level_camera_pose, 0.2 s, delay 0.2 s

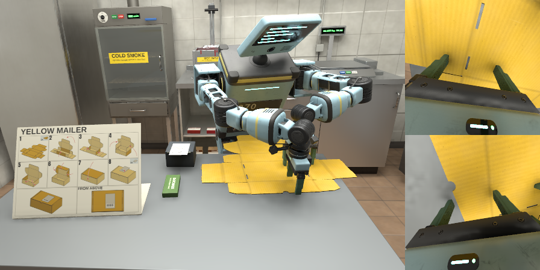R 312 559 907, 0 99 14, -2 -14 99, 90. L 382 568 1078, 0 100 -1, -100 0 -4, 104. Base. Camera 583, -1 37 93, 100 4 0
R578640477500599514498486599090 L595642519500600499400500496104 B500500500

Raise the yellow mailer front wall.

R580642479500599515498486599090 L596646520501600500400501498104
